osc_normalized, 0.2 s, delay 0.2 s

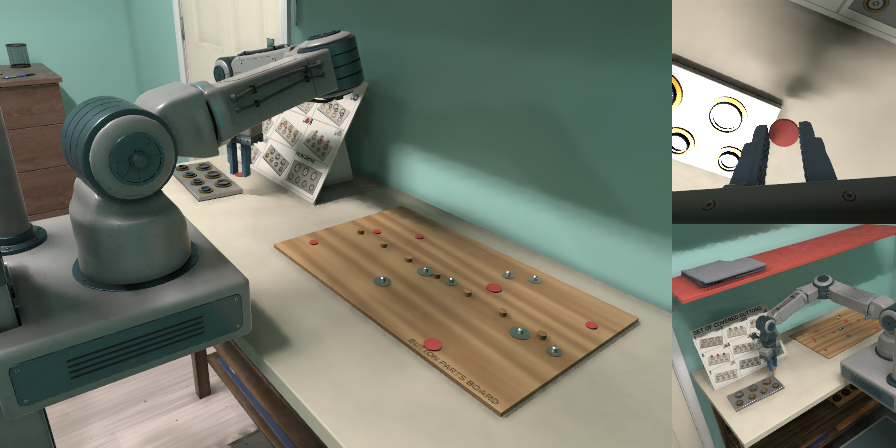R 407 419 63, 0 0 -100, 44 -90 0, 25. Base. Camera -82 -683 484, 52 74 -43, 83 -56 2

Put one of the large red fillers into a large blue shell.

[-0.028, 0.299, -0.003, -0.001, -0.002, 0.086, 0.59, 0.000, 0.000, 0.000]
